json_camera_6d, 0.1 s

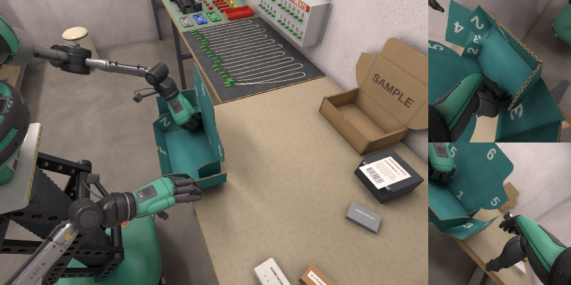R -88 149 628, 45 48 75, 72 -69 1, 88, tips 15 -5 125, 21 98 125, 4 98 125, -12 99 122, -27 97 106. L -92 -69 932, 33 28 90, -37 -84 40, 0, tips 17 -38 123, 21 -50 124, 3 -49 122, -11 -50 119, -28 -50 109. Base. Camera 693, -4 -65 -76
{"right": {"position": [-0.088, 0.149, 0.628], "rotation": [-0.525, -0.542, 0.656, 0.725, -0.689, 0.010], "gripper": 0.088, "thumb": [0.015, -0.005, 0.125], "index": [0.021, 0.098, 0.125], "middle": [0.004, 0.098, 0.125], "ring": [-0.012, 0.099, 0.122], "little": [-0.027, 0.097, 0.106]}, "left": {"position": [-0.092, -0.069, 0.932], "rotation": [-0.870, 0.462, 0.172, -0.369, -0.841, 0.396], "gripper": 0.000, "thumb": [0.017, -0.038, 0.123], "index": [0.021, -0.050, 0.124], "middle": [0.003, -0.049, 0.122], "ring": [-0.011, -0.050, 0.119], "little": [-0.028, -0.050, 0.109]}, "base": [0.000, 0.000, 0.000]}

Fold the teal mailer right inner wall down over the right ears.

{"right": {"position": [-0.095, 0.160, 0.650], "rotation": [-0.378, -0.605, 0.700, 0.766, -0.629, -0.130], "gripper": 0.088, "thumb": [0.015, -0.004, 0.124], "index": [0.021, 0.098, 0.125], "middle": [0.004, 0.097, 0.125], "ring": [-0.012, 0.099, 0.122], "little": [-0.027, 0.099, 0.106]}, "left": {"position": [-0.092, -0.061, 0.946], "rotation": [-0.879, 0.450, 0.156, -0.365, -0.847, 0.388], "gripper": 0.000, "thumb": [0.021, -0.075, 0.102], "index": [0.019, -0.031, 0.114], "middle": [0.005, -0.043, 0.119], "ring": [-0.011, -0.050, 0.119], "little": [-0.028, -0.051, 0.109]}, "base": [0.000, 0.000, 0.000]}
